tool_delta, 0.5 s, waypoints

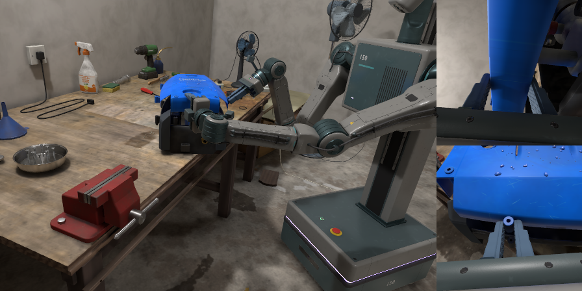R 74 331 1166, -77 59 -24, -30 0 95, 14. L -80 320 1034, -46 -6 89, -2 100 6, 51. Camera 1087, 3 41 91, 100 -8 0

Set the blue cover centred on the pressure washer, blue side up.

R486499510500501499486 L500517500501500502490
